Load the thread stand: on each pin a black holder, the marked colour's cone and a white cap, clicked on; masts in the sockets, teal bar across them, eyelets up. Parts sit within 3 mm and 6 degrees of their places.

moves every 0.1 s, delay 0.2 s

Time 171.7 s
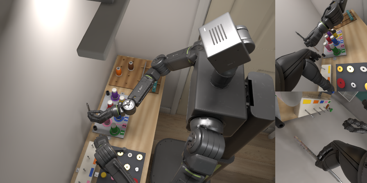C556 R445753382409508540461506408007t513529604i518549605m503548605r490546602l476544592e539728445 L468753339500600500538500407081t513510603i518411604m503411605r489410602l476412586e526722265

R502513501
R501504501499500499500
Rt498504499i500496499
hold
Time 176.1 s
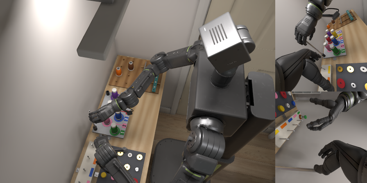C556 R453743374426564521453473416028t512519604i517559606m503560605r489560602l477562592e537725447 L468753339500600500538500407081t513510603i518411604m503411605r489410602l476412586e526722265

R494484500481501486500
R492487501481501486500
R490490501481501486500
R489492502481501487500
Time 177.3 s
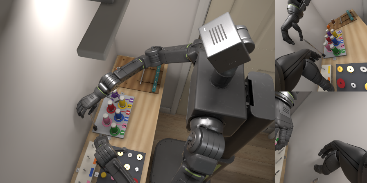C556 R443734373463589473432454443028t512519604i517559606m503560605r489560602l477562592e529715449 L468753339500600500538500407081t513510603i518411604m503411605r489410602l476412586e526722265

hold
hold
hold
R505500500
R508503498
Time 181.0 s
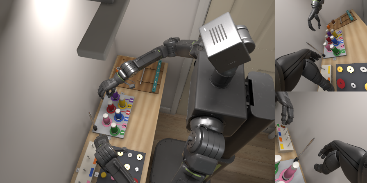C556 R465749409471594481412466465024t513521604i517558606m503558605r489558602l477560592e556719470 L468753339500600500538500407081t513510603i518411604m503411605r489410602l476412586e526722265

R537525558502512492500
R537525557501512492500
R537525557501513492500
R537525557501513493500
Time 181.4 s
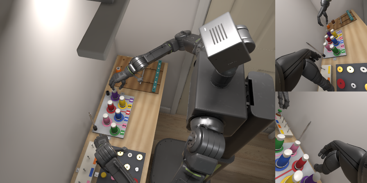C556 R478757429477596486406474479024t513521604i517558606m503558605r489558602l477560592e572715478 L469753339500600500538500407081t513510603i518411604m503411605r489410602l476412586e526722265

R537524557501513493500e530471515
R537525557502512492500
R537524556502513492500
R537525556501513492500
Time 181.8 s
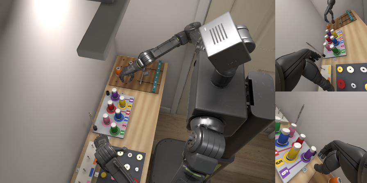C556 R490766449483598489402482493024t513521604i517558606m503558605r489558602l477560592e585706484 L468753339500600500538500407081t513510603i518411604m503411605r489410602l476412586e526722265

R537524556501513493500
R537524557501512493500
R537525556502511493500
R535525554501510494500
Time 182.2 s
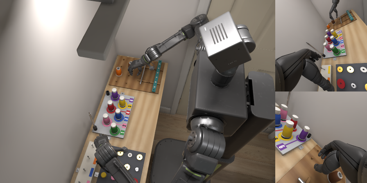C556 R503775468491599492401491508024t513521604i517558606m503558605r489558602l477560592e592697488 L468753340500600500538500407081t513510603i518411604m503411605r489410602l476412586e526722265

R528523543501509495500
R521519531501508495500
R512512517501506496500
R506505507501503498500
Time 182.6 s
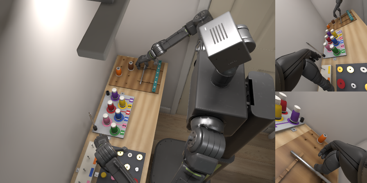C556 R514783485497600494402498520024t513521604i517558606m503558605r489558602l477560592e595692489 L469753340500600500538500407081t513510603i518411604m503411605r489410602l476412586e526722265

R502501501
hold
hold
hold
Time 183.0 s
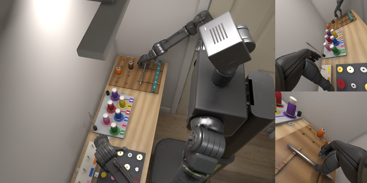C556 R516786488499600494403500523024t513521604i517558606m503558605r489558602l477560592e595692489 L468753340500600500538500407081t513510603i518411604m503411605r489410602l476412586e526722265

hold
hold
R500499498
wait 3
R500509498
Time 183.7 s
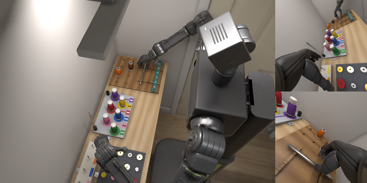C556 R516786488499600495403500523024t513521604i517558606m503558605r489558602l477560592e595693489 L468753340500600500538500407081t513510603i518411604m503411605r489410602l476412586e526722265

R500519498t500502500i500496500m500498500r500497500l500498500
R500525497t500504500m500496500r500496500l500496500
R500525498
R500519498t500502500i500498499m501500500
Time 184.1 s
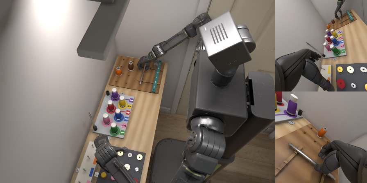C556 R516790488499600494403500523022t513521604i517556606m503557605r489557602l477559592e595695488 L469753340500600500538500407081t513510603i518411604m503411605r489410602l476412586e526722265

R500512498t500503499i500497499m500499500
Rt500499500i501500500m501500500
R501502500t500502500i500498500m500498500
R501500500i500499500m500499500
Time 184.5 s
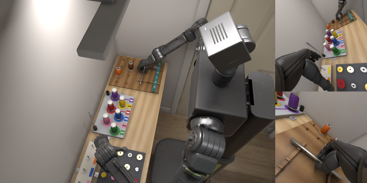C556 R516796487499600494403500523016t513525604i517552605m503555605r489554602l477556592e594702486 L468753340500600500538500407081t513510603i518411604m503411605r489410602l476412586e526722265

Rt500500501i500499500m500498500r500497500l500497500
Rt500503500i500496500m500495500r500494500l500494500
Rt500503500
Rt500505500i500496500m500495500r500494500l500494500
